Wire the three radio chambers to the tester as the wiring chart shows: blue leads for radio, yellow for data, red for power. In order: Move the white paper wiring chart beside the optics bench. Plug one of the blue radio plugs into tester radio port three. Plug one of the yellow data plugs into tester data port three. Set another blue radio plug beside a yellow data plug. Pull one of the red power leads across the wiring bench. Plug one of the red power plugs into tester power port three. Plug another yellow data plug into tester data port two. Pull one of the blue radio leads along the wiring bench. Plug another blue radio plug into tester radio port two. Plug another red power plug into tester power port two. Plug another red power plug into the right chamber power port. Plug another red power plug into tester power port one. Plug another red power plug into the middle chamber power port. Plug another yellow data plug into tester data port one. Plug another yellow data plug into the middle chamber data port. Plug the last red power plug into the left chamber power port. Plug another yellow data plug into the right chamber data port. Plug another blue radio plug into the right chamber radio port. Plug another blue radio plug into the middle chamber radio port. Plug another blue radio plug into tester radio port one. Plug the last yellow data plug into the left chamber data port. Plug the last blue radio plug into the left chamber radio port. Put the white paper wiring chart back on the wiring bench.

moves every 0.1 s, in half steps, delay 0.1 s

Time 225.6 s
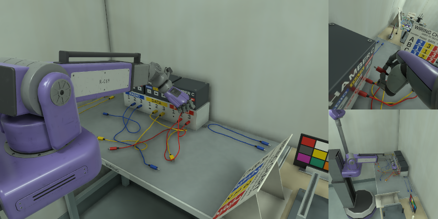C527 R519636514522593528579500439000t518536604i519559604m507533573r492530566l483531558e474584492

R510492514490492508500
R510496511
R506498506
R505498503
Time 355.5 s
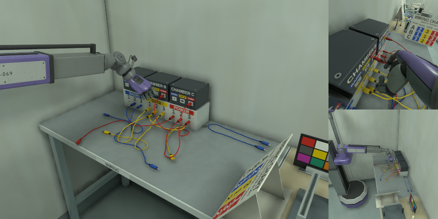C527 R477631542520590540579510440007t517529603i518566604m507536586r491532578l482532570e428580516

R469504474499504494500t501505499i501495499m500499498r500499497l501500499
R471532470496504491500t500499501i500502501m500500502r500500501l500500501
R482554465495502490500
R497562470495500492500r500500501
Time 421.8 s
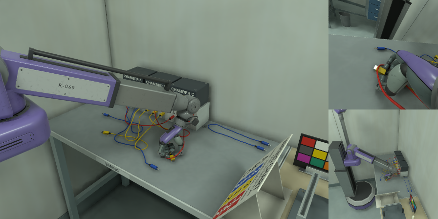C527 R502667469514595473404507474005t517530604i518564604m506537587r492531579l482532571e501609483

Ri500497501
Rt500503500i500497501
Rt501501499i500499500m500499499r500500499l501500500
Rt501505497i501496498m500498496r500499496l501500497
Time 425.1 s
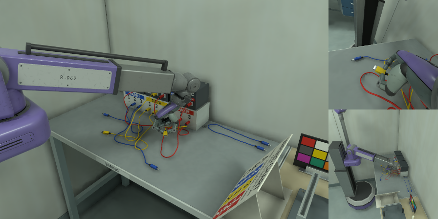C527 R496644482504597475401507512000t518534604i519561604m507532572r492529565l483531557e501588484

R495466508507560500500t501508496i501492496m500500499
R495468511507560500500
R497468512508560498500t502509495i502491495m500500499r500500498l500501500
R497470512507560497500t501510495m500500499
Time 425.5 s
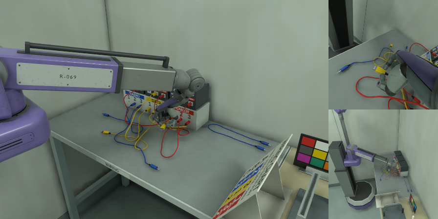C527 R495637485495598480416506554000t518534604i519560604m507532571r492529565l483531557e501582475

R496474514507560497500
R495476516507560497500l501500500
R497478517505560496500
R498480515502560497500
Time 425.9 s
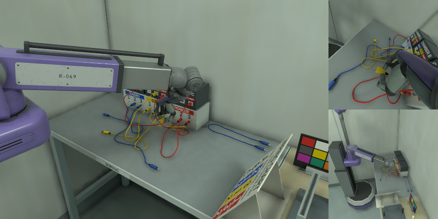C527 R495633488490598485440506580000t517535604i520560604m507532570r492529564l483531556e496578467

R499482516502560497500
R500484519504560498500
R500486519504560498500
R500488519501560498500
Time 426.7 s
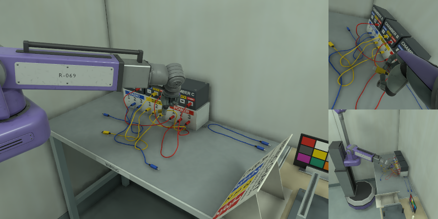C527 R495628496483599497517506598000t517535604i520560604m507532570r492529564l483531556e479573461

R503494521503560499500
R503494521503560499500
R503494521502560501500
R505496522502560501500
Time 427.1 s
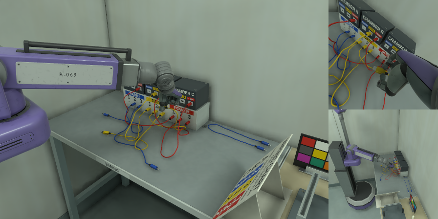C527 R496627502483598506558505581000t517535604i520560604m507532570r492529564l483531556e470572463

R506496520502556501500t503510495
R503498514502538501500
hold
Rt501509495i500492496
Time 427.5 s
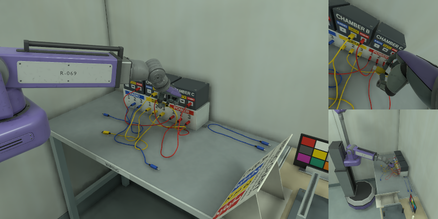C527 R497627504483598511574505567000t518535604i520560604m507532570r492529564l483531556e465572466

R498500499499500497500t501506497i500495498m500500499
Rt501505497i500496498m500501500l501500501
Rm500500501l501500502
R501498498m500500502
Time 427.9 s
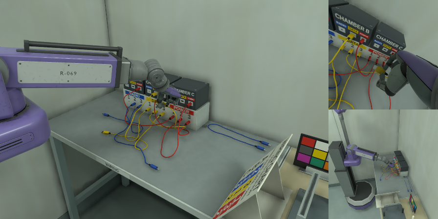C527 R497627504485598510575505566000t519534604i518561605m507532570r492529564l483531557e464572467

Rm500500502r499501500
hold
R501498498
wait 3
R503498507502522501500
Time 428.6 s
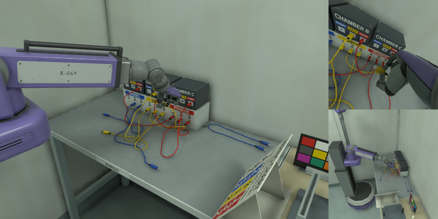C527 R497627504485598510575505567000t519534604i518561605m507533572r492529565l483531558e465572466

R505500515503544502500
R505500522505558503500t500505498i501494497l501500502
R507502523505560503500t500506498r500500498l500500501
R510502522505560503500t500507497i501493496m500500499
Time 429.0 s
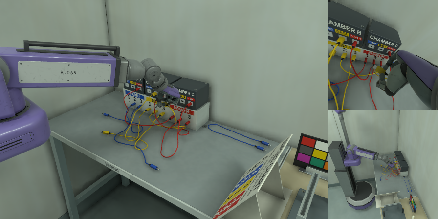C527 R498627507486598517590505543000t518534604i518561604m507533572r492530566l483531558e460572472

R510506522504560500500t501508496i502492496l501500500
R510508522507560500500t501509495i502491495m500500498
R511510524507562500500t501510495r500500498l501500500
R514512523509560501500i501491495
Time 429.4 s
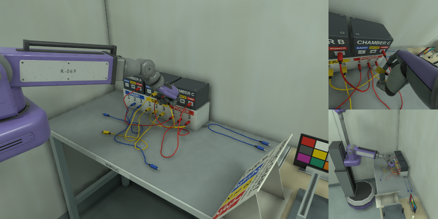C527 R500628512494597525600505505000t518534604i519560604m507533570r492529565l483531557e456574481

R516516524509560501500
R518520523510560499500
R520522524511560497500
R521522523511554497500
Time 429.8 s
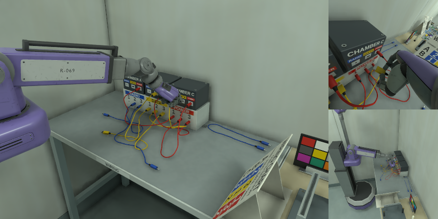C527 R505632518507595532592507462000t518534605i519560604m507533570r492529564l483531557e456578493

R519518519508546498500
R515514514507532497500
R511508509506522499500
R507504504503514499500
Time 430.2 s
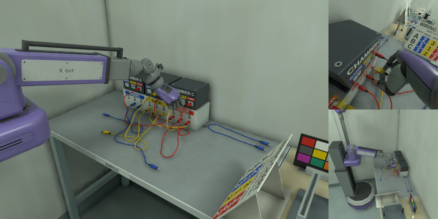C527 R508635521516593534581507442000t518534605i519560604m507533570r492529564l483531557e459582501

R503502502t501507496i501494497
R503500499500504500500t501505497i501496498
R501500498m500500501
Rm500500502r499500499l501500501
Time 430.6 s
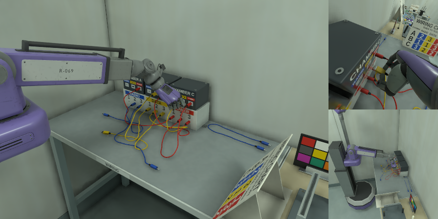C527 R509636521517593533578508438000t518534604i519561604m507533570r492529564l483531557e459582502

Rt500505498l501500502
hold
hold
hold
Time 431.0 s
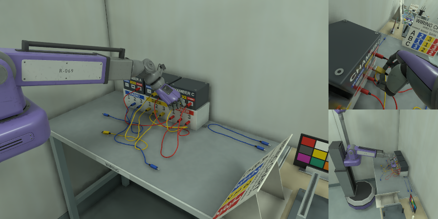C527 R509636521517593533578508437000t518534605i519561604m507532572r492529565l483531558e459582502

hold
hold
R503494502496496500500
R507490504492492502500
R507488507489492503500
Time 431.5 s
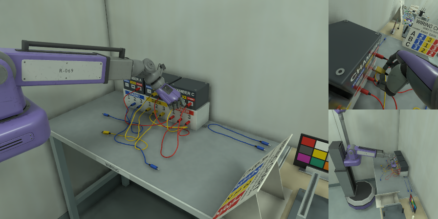C527 R510635522516594531579507439000t518534605i519561604m507532572r492529565l483531558e460582503

R508490505489492503500
R507492507492494502500
R507496507
R506498506
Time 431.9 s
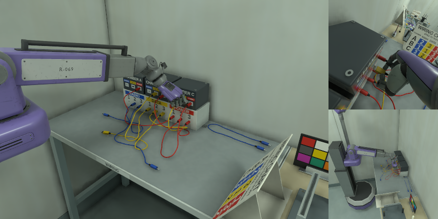C527 R511634523514595527581505442000t518534605i519561604m507532572r492529565l483531558e462580506

R506498506
hold
R503498502
Rt501506497i501494497
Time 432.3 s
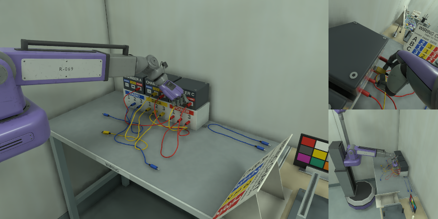C527 R512634524514595527581505442000t517534604i519561604m507532572r492529565l483531558e463580507

R503500502t501507497i501493497l501500500
Rt502508496i501492496m500500499r500500498
hold
Rt503509495i502491495
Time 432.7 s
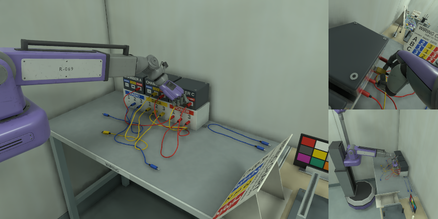C527 R512634524514595527581505442000t517535604i519561604m507532571r492529564l483531557e463580507

Rt503510495m500500499
hold
hold
R496500495
R492500490
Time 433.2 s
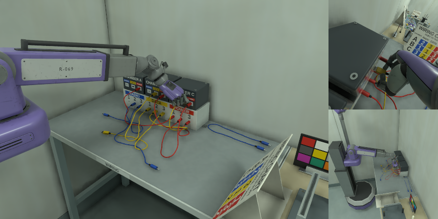C527 R512634524514595527581505442000t517535604i519561604m507532570r492529564l483531557e463580507

R492500490
Rt501507497i501493497
Rt500504498i500495498
Rm500500501
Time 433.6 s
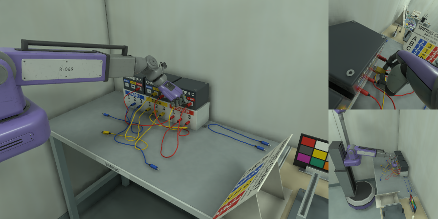C527 R511634523514595527581505442000t518535604i519561604m507532570r492529564l483531557e462580506

Rm500500502l501500502
Rr500500499
hold
hold
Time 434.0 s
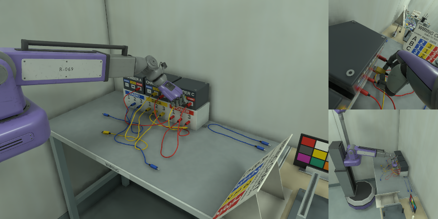C527 R511634523514595527581505442000t518534604i518561605m507532572r492529565l483531558e462580506

R500496500498504496500
R499494502497508493500
R499496502498508496500
R502498501
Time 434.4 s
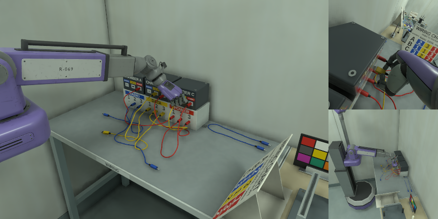C527 R511634523517595525579502439000t518534604i518561605m507532572r492529565l483531558e461581508

R505498503
R504498505
R504498505
hold
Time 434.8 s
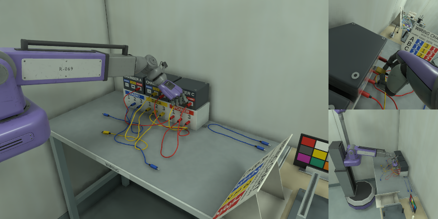C527 R512634524517595524579502439000t517534604i518561605m507532572r492529565l483531558e462581509

Rt501505498i501494497
R502500501t502506497i502493496m500500499l501500500
Rt502507497i502492496
Rt502508496i502491495
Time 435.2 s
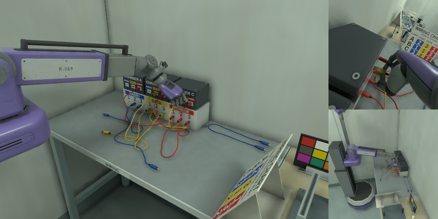C527 R512634524517595525579502438000t517534604i519560604m507532571r492529565l483530557e462581509

Rt502509496m500500499r499500498
Rt502510495i501491494
Ri501491495
hold
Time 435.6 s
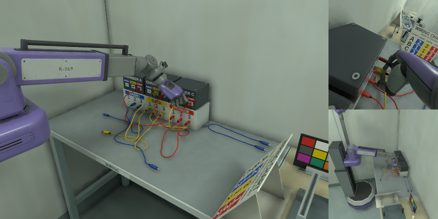C527 R512634524517595525579502438000t517534604i519560604m507532570r492529564l483531557e462581509

hold
R498500496
R494500491
R494498491
R497498493t501507497i501494497m500500499
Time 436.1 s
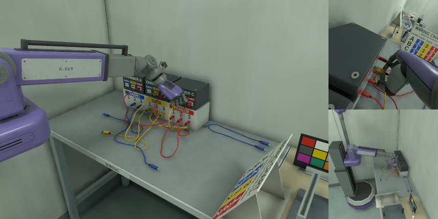C527 R511634524517595525579502439000t518534604i519560604m507532570r492529564l483531557e461581508

Rt501504498i501496498
Rm500500501l500500501
Rt500505498m500500502r500501499
Rl501500502
